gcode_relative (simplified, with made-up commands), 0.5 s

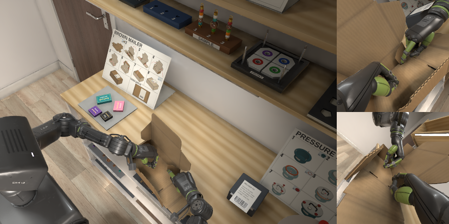R 487 -135 793, 30 40 -87, 21 86 47, 0, tips 32 78 94, 30 110 121, 5 40 64, -10 37 59, -22 37 55. L 456 -1 816, 4 -12 -99, -93 36 -8, 0, tips 16 -45 123, 24 -49 125, 6 -47 123, -10 -43 56, -22 -42 51. Base. Camera 73 -474 1876, 47 46 -75, 70 -72 0

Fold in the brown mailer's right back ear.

T1 G91 G1 X1.3 Y0.5 Z-0.5
T1 M100 (index) -1.2 -0.2 0.3
